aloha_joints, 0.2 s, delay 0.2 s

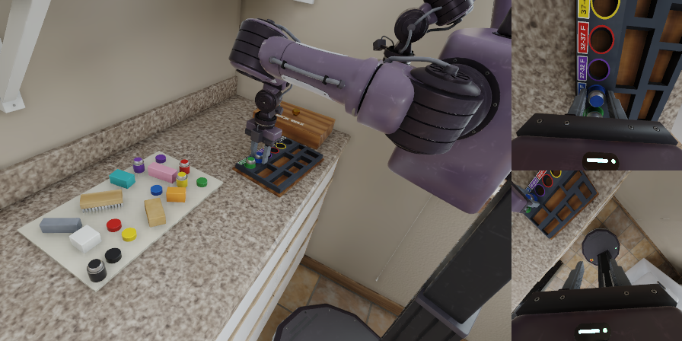R joints 152 31 -110 142 -54 42 -131, 268 -80 291, 0 0 -100, -39 -92 0, 48. L joints 92 14 -117 77 -65 8 75, 525 69 39, 0 0 -100, -98 -19 0, 37. Torso joints 864. Base. Camera -37 670 577, 56 -59 -59, -65 -75 13
[1.613, 0.248, -2.034, 1.345, -1.134, 0.135, 1.306, 0.34, 2.649, 0.538, -1.924, 2.486, -0.943, 0.728, -2.289, 0.44, 0.864, 0.000, 0.000, 0.000]

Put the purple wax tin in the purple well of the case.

[1.678, 0.305, -1.990, 1.400, -1.195, 0.164, 1.328, 0.34, 2.649, 0.536, -1.923, 2.486, -0.942, 0.727, -2.286, 0.44, 0.864, 0.000, 0.000, 0.000]
